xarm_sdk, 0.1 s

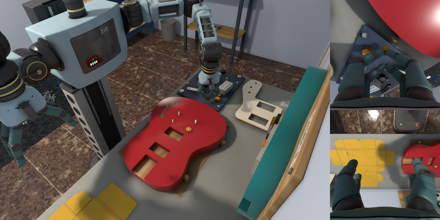R 354 -360 321, 0 0 -100, 0 100 0, 112, tips 19 -66 131, 19 66 131, -19 66 131, -19 -66 131. L 456 250 53, -5 7 -100, -81 -59 -1, 4, tips 18 10 130, 19 -11 130, -19 -6 130, -19 6 130. Base. Camera 777 -415 684, -47 53 -71, 80 60 -7
right.set_servo_cartesian([354.1, -360.4, 321.0, 180.0, -0.1, 180.0])
right.set_gripper_position(850)
right.move_thumb(18.6, -65.9, 131.1)
right.move_index(18.6, 65.8, 131.2)
right.move_middle(-18.6, 65.7, 131.2)
right.move_ring(-18.6, -65.8, 131.2)
left.set_servo_cartesian([456.4, 249.8, 52.9, -179.7, 4.8, -53.9])
left.set_gripper_position(32)
left.move_thumb(18.4, 9.8, 129.8)
left.move_index(18.6, -10.6, 130.1)
left.move_middle(-18.6, -5.5, 129.9)
left.move_ring(-18.6, 5.5, 129.9)
base.move(0.0, 0.0, 0.0)

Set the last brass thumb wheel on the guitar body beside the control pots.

right.set_servo_cartesian([353.9, -360.4, 321.0, 179.9, -0.1, 180.0])
right.move_thumb(18.6, -65.8, 131.2)
right.move_index(18.6, 65.7, 131.2)
right.move_ring(-18.6, -65.7, 131.2)
left.set_servo_cartesian([446.7, 218.9, 78.7, -179.7, 4.9, -27.0])
left.set_gripper_position(4)
left.move_thumb(18.5, 2.3, 126.5)
left.move_index(18.6, 1.9, 124.6)
left.move_middle(-18.6, 6.7, 123.6)
left.move_ring(-18.6, -6.6, 123.6)
